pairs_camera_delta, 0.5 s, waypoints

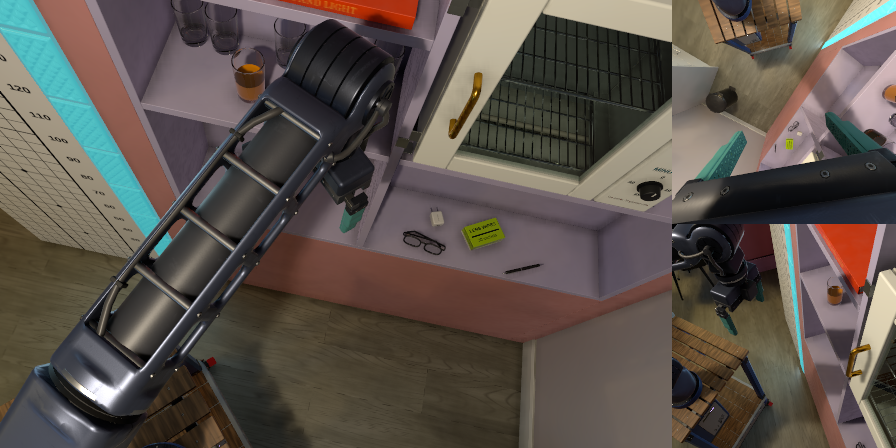R -18 -48 662, -10 38 92, -56 -78 27, 110. Camera 2126, 10 -38 -92

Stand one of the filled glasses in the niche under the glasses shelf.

position x=-11 y=-10 z=+19 rotation rx=+3.9 ry=+3.1 rz=-4.3 grip=-32
